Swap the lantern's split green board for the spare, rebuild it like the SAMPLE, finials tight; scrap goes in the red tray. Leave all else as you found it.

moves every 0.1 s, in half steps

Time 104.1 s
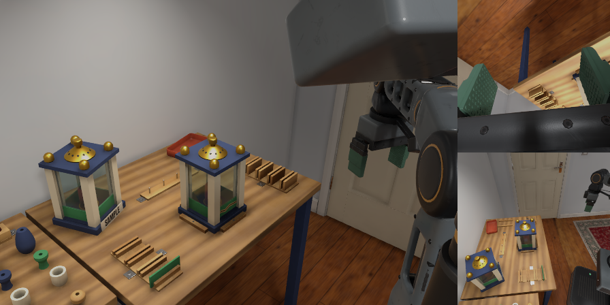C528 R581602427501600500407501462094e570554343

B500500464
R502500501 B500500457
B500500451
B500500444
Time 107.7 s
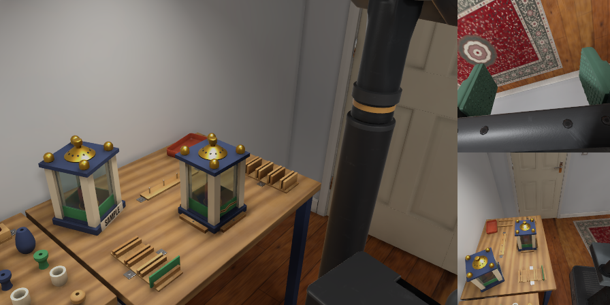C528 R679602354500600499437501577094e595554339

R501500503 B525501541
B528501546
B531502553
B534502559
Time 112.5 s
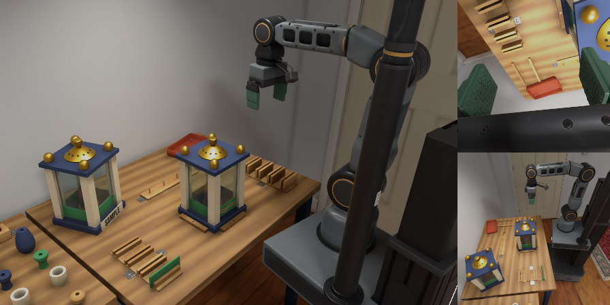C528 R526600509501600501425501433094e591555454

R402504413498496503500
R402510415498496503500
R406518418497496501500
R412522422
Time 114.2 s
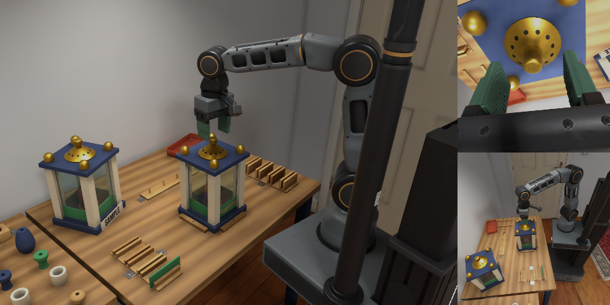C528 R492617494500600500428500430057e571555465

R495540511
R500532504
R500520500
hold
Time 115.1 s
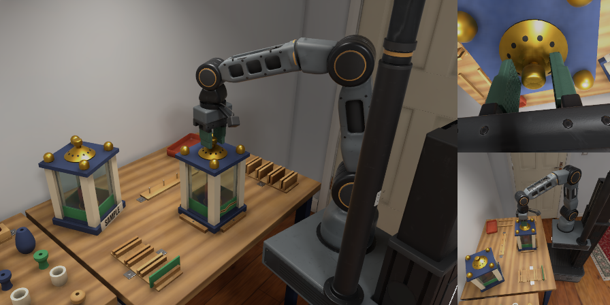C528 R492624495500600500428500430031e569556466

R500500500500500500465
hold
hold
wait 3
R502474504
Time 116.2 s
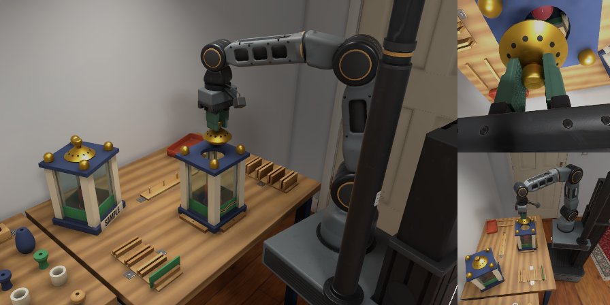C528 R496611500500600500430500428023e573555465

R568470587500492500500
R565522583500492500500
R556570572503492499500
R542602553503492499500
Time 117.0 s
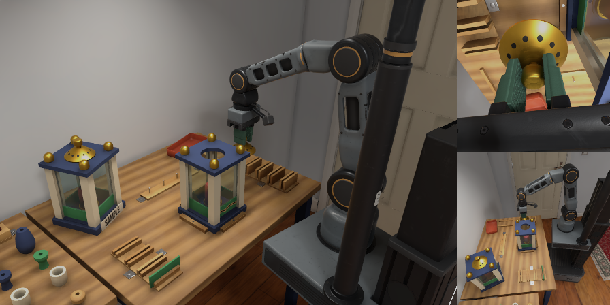C528 R514639524500600500440500420023e572556471

R507628507502492501500
R505618503500492500500
R502602501500494500500
R501578498
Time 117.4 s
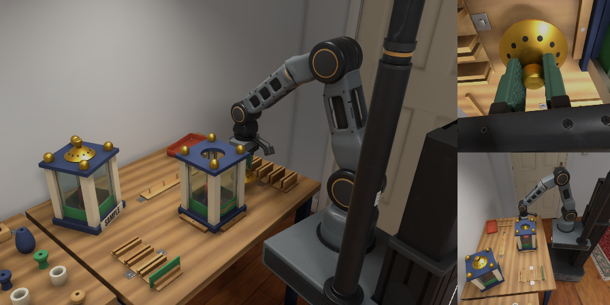C528 R515664525500600500444500417023e563560480

R501554498
R501536498
R500524500500498500500
R500512500
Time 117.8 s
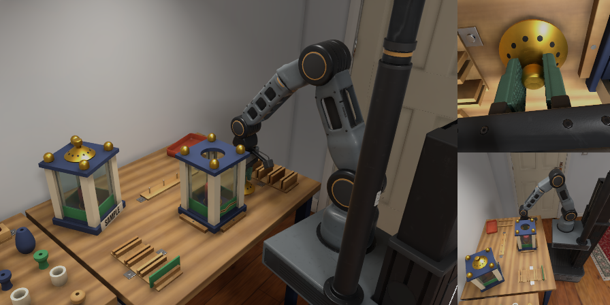C528 R515673525500600500445500417023e558562484

hold
R500506500500500500500
hold
hold
R500504500
R500502500500500500520
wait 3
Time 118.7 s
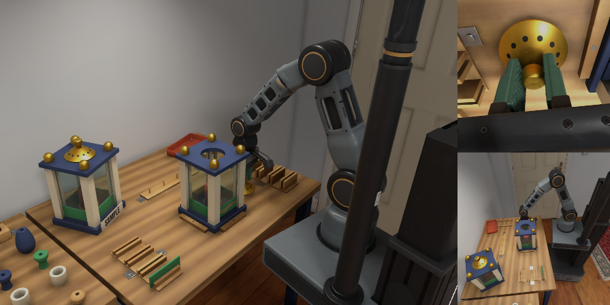C528 R515673525500600500445500417028e558562484

hold
hold
hold
hold
R500494500500502500500
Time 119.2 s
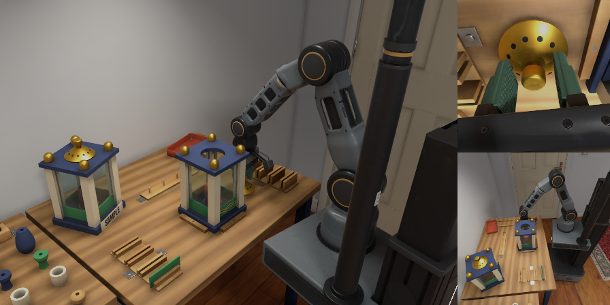C528 R515673525500600500445500417043e558563484

R500468500500508500500
R504438498500520500500
R518418488500552500497
R533410478500586500500
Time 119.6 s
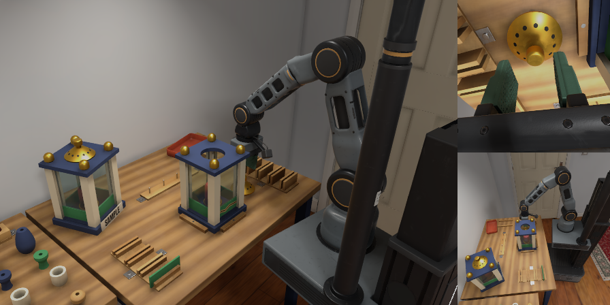C528 R518659523499600500424500435043e565559478

R549410468498602499500
R559416460498606499500
R562422452498608499500
R558424447498606499500
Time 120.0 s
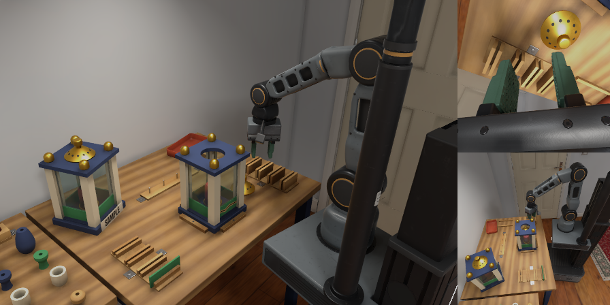C528 R530642514500600501400500508040e582554462

R538420441497606501500
R512420437497608501500
R470428443497608498500
R435442453497606498500
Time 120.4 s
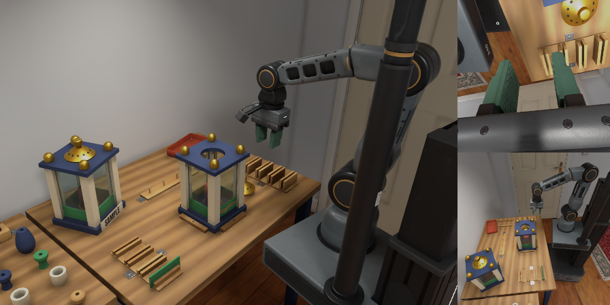C528 R529625502500600501435499576040e595556451

R412460467497602498500
R409476475497596501500
R423496483497578501500
R444510490497556501500
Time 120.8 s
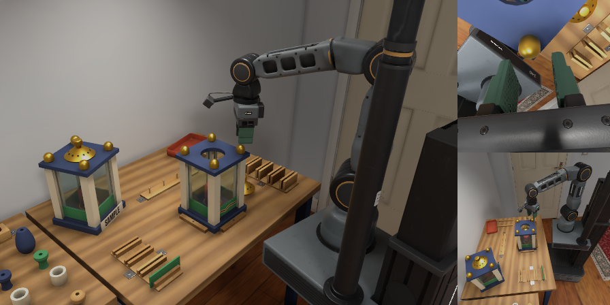C528 R512621497500600500493500600040e587554458

R470510495500530500500
R489504498500510500500
hold
hold
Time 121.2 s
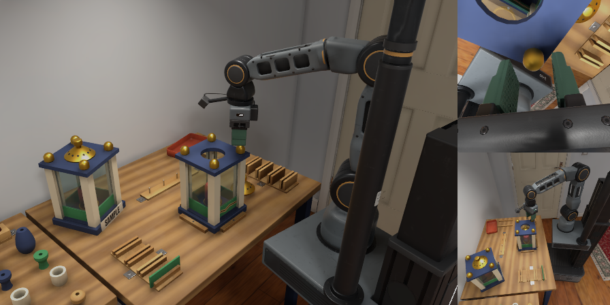C528 R510622497500600500502500600040e584554460

R506520499
R511540498
R510542499
R504532500500500500461
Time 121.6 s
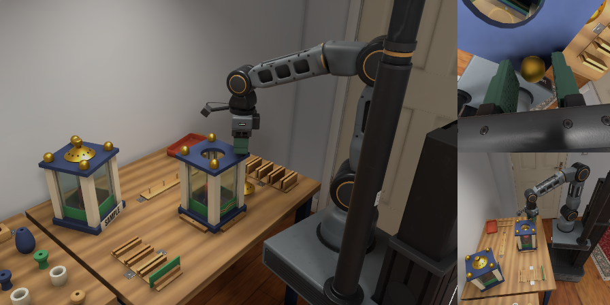C528 R511629497500600500501500600040e584554460

R500518500
hold
hold
hold
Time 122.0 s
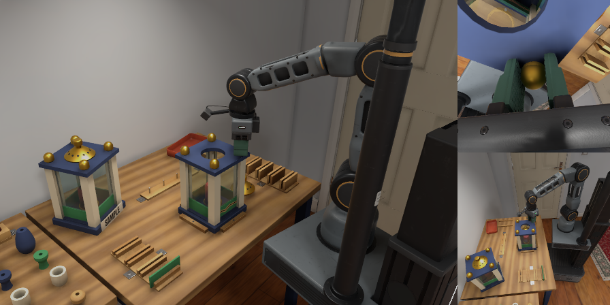C528 R511631497500600500501500600025e583554461

hold
R500500500500492500500
R500500500502452501500
R500500500502406501500
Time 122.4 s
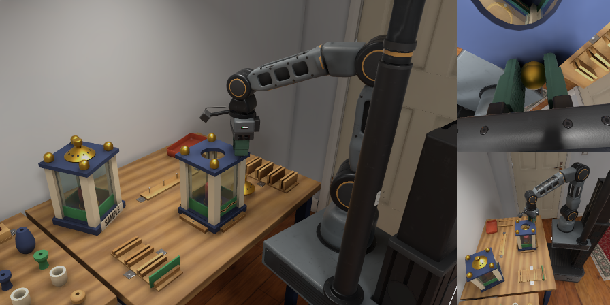C528 R511631497500600500478500598025e583554460

R500500500502382501500
R500500500502378501500
R500500500502378501500
R500500500502378501500
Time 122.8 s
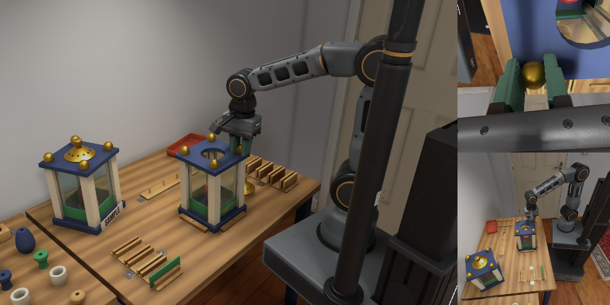C528 R511631497500600500410500544025e583554461

R500500500501378503500
R500500500501378503500
R500500500502380501500
R500500500502380501500
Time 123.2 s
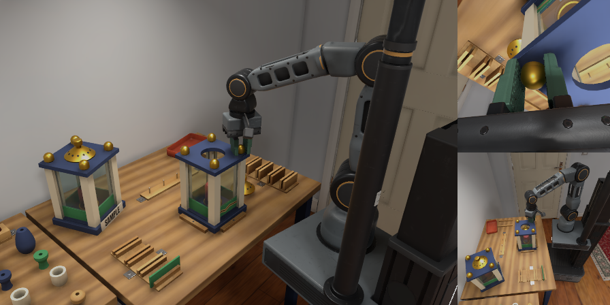C528 R511631497500600500410500457025e583554460

R500500500500378500500
R500500500500378500500
R502500501500378500500
R502500501502378501500
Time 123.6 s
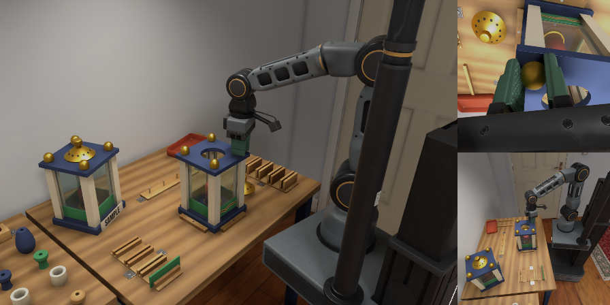C528 R511631497500600500477500403025e583554461

R502500501501378503500
R502500501500380500500
R502500501500380500500
R502500501502378501500
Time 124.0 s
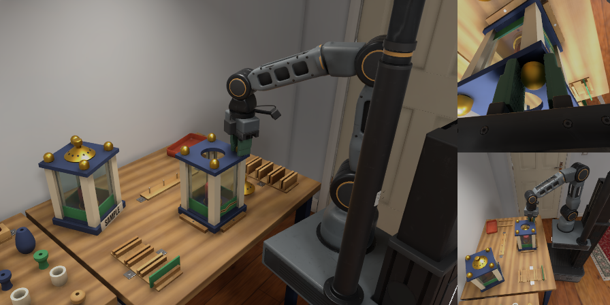C528 R511631496500600500562500421025e583554460

R502500501502378501500
R502500501502378501500
R502500501502378501500
R502500501502378501500
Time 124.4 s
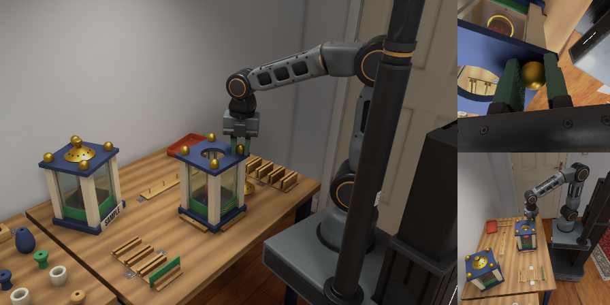C528 R511631496501600500600499499025e583554461

R502500501501378503500
R500500500501388503500
R500500500501430503500
R500500500501472503500
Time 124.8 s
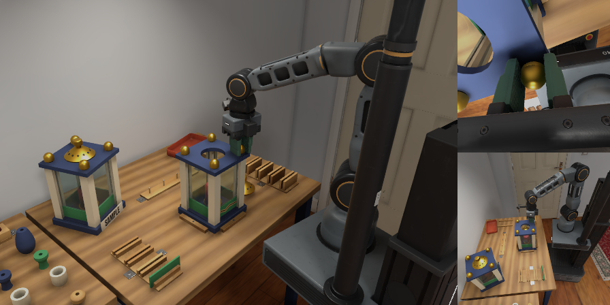C528 R511631496500600500580500560025e583554461

hold
hold
R500500500500502500510
R500500500500502500508
hold
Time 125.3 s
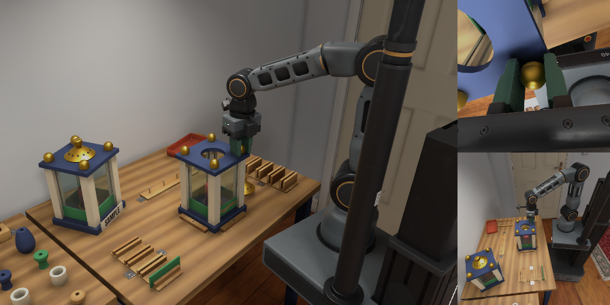C528 R511631496500600500580500560025e583554460

hold
hold
hold
R501500503500508500500
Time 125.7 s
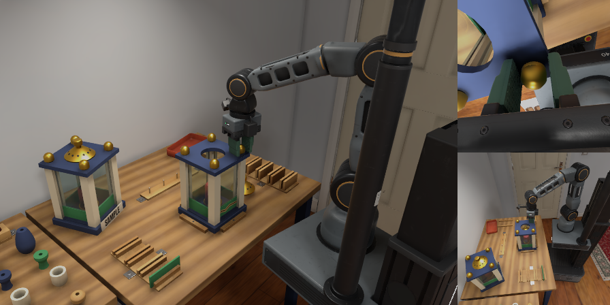C528 R511631496500600500580500560033e583554460

R501498503500548500500
R500498500500594500500
R499500497500616500500
R500502500498622499500
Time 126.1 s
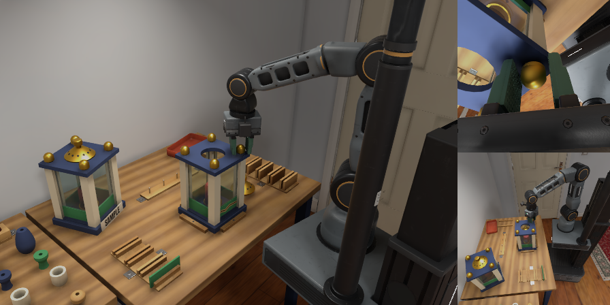C528 R511631497500600501600500507033e584554460

R500500500498622499500
R500500500500622500500
R500500500500620500500
R500500500498620499500
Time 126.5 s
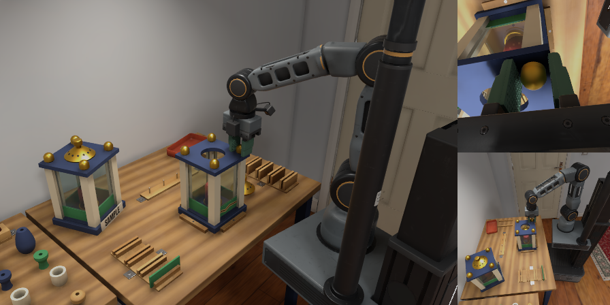C528 R511631497500600500568501427033e584554460

R500500500498622499500
R500500500500622500500
R500500500500622500500
R500500500498622499500
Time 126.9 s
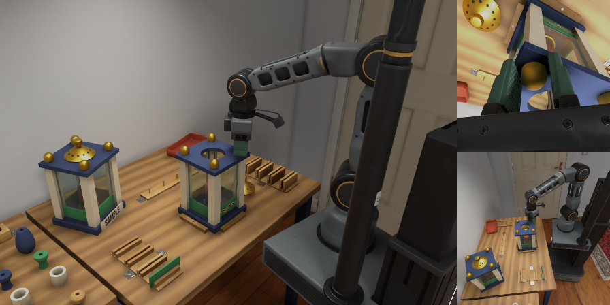C528 R511631497500600500485500401033e583554460

R500500500498620499500
R500500500500622500500
R500500500500622500500
R500500500498620499500
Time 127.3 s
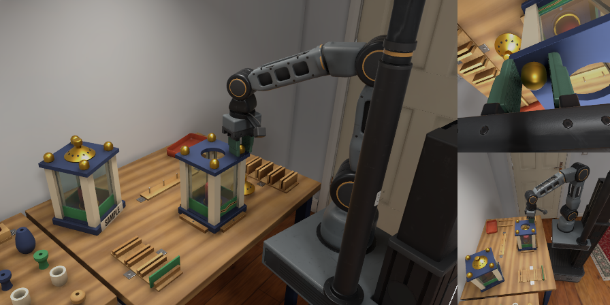C528 R511631496500600500413500450033e583554460

R500500500498620499500
R500500500500622500500
R502498501500622500500
R502498501500620500500
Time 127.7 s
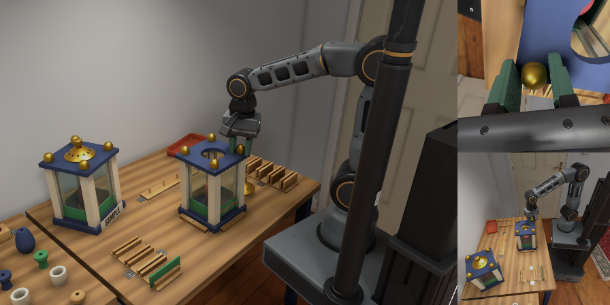C528 R511631497500600500407500536033e583554460

R500500500500622500500
R498500499500622500500
R500500500498620499500
R500500500498612499467
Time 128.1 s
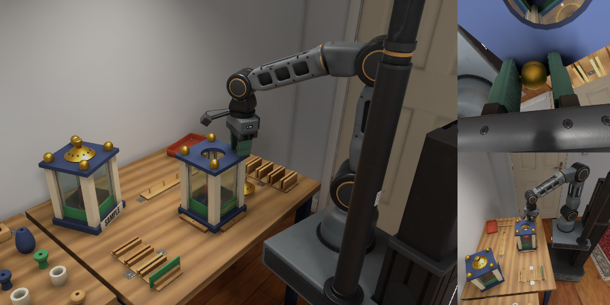C528 R511631497500600500470500595033e583554460

R500500500500572500500
R500500500
R500500500500504500500
hold
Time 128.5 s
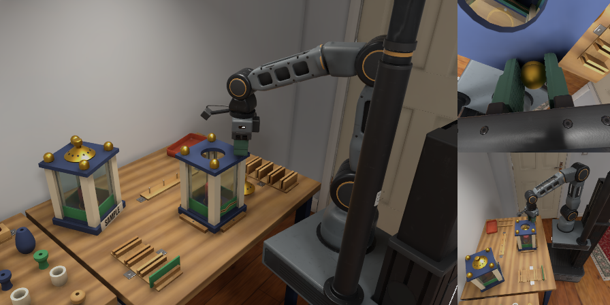C528 R511631497500600500502500600026e583554460

hold
R500500500500492500500
R500500500500450500500
R500500500500404500500
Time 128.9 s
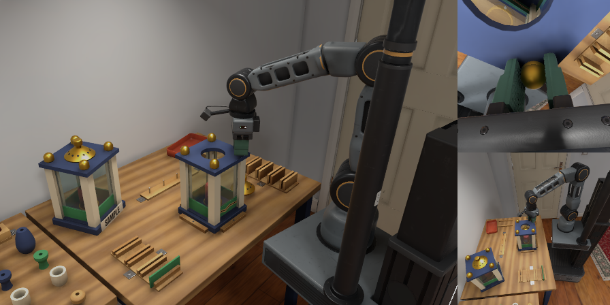C528 R511631497500600500487500599025e583554460

R500500500502384501500
R500500500501380503500
R500500500501378503500
R500500500502378501500
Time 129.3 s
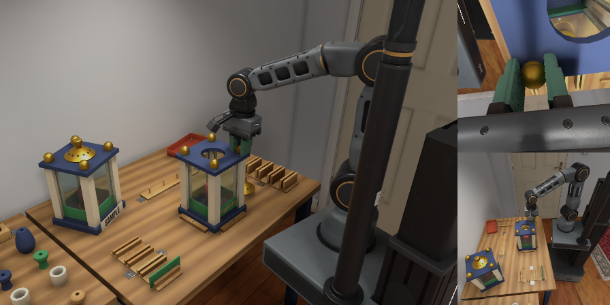C528 R511631497500600500416500554025e583554460

R500500500502378501500
R500500500502378501500
R500500500502378501500
R500500500502378501500
